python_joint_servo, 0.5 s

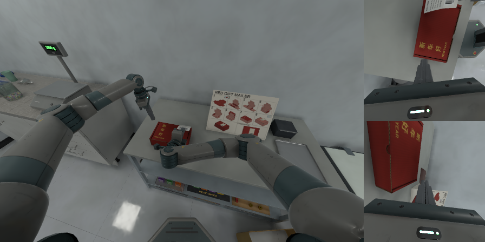R joints 56 10 -95 113 -11 -116 8, 610 -5 165, 89 -22 -39, 38 -9 92, 0. L joints 74 31 -74 72 85 -88 -45, 717 194 162, -5 -20 -98, -99 -11 7, 0. Torso joints 791. Base. Head 0 45. Camera 138 1 718, 70 0 -71, 0 -100 0
right.servo_j([0.984, 0.179, -1.653, 1.972, -0.188, -2.024, 0.133])
right.gripper.move(0.000)
left.servo_j([1.294, 0.536, -1.291, 1.253, 1.490, -1.531, -0.777])
left.gripper.move(0.000)
torso.move(0.791)
base.move(0.000, 0.000, 0.000)
head.move(0.002, 0.786)

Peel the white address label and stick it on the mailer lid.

right.servo_j([0.976, 0.026, -1.624, 1.813, -0.175, -2.010, 0.114])
left.servo_j([1.294, 0.535, -1.291, 1.253, 1.490, -1.532, -0.776])
head.move(0.004, 0.786)
